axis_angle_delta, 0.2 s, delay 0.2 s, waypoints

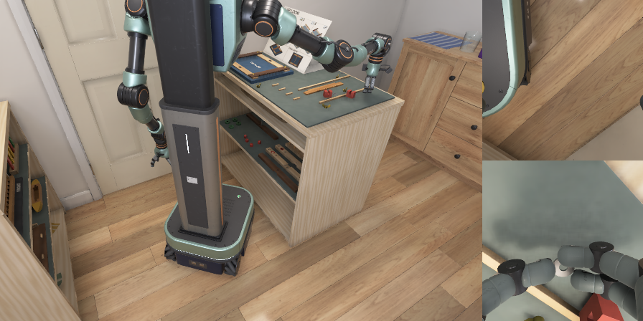R 446 -682 837, 0 0 -100, -100 0 0, 6, tips 0 -14 129, 12 5 129, -12 13 131. L 80 285 429, 0 6 -100, 3 100 6, 126, tips 0 75 145, 12 -74 147, -12 -74 147. Base. Camera -1018 -440 1480, 76 20 -62, 26 -97 0

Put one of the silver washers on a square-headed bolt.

right position: 2.6 5.9 4.0; rotation: 0.21 -0.34 0.92 0.7; gripper: 0.0; thumb: 0.0 0.4 -0.2; index: 0.0 0.1 0.0; middle: 0.0 -0.5 -0.3
left position: -0.1 -0.1 0.0; rotation: -0.41 -0.33 0.85 0.2
base: 0.0 0.0 0.0
